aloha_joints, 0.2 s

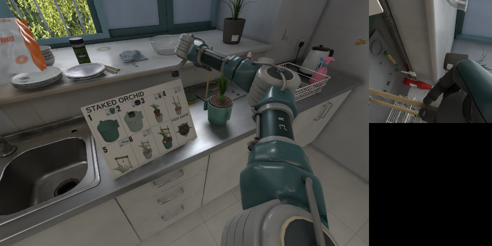R joints 108 70 -102 68 34 -78 11, 528 -697 297, -39 -70 -60, 87 -49 0, 0, tips 15 36 125, 16 54 126, 6 44 66, -10 41 59, -22 40 54. Torso joints 677. Base. Head -48 40. Camera 110 -69 588, 51 -57 -65, -74 -67 0
[1.876, 1.224, -1.785, 1.186, 0.600, -1.369, 0.195, 0.00, 0.015, 0.036, 0.125, 0.016, 0.054, 0.126, 0.006, 0.044, 0.066, -0.010, 0.041, 0.059, -0.022, 0.040, 0.054, 0.677, 0.000, 0.000, 0.000, -0.835, 0.697]

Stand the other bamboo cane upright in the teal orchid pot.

[1.867, 1.227, -1.785, 1.192, 0.598, -1.366, 0.205, 0.00, 0.016, 0.044, 0.122, 0.017, 0.046, 0.123, 0.006, 0.044, 0.067, -0.011, 0.042, 0.059, -0.021, 0.040, 0.054, 0.677, 0.000, 0.000, 0.000, -0.833, 0.697]
